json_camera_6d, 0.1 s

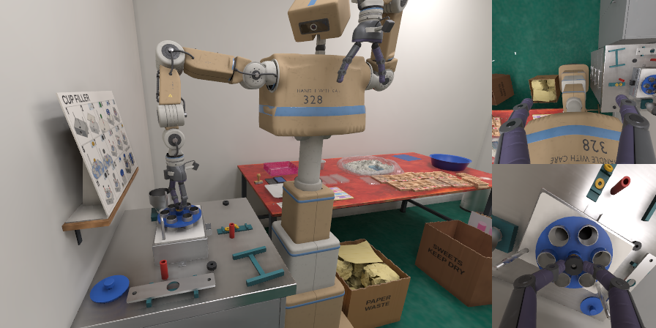R -236 141 849, -1 95 30, 66 23 -72, 21, tips 0 -19 145, 0 18 146. L 349 -259 727, 0 95 30, -97 8 -24, 126, tips 0 75 146, 0 -74 147. Base. Camera 1409, 0 -95 -30
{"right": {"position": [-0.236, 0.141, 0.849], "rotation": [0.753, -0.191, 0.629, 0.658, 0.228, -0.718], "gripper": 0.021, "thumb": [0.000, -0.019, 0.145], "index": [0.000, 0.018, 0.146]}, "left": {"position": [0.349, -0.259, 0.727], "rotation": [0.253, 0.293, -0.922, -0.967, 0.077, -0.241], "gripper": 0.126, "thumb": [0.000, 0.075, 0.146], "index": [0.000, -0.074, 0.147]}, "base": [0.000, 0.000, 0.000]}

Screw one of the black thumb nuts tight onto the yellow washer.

{"right": {"position": [-0.236, 0.140, 0.849], "rotation": [0.835, -0.161, 0.527, 0.551, 0.253, -0.795], "gripper": 0.006, "thumb": [0.000, 0.005, 0.134], "index": [0.000, -0.018, 0.126]}, "left": {"position": [0.350, -0.259, 0.727], "rotation": [0.253, 0.293, -0.922, -0.967, 0.077, -0.241], "gripper": 0.126, "thumb": [0.000, 0.075, 0.146], "index": [0.000, -0.074, 0.147]}, "base": [0.000, 0.000, 0.000]}
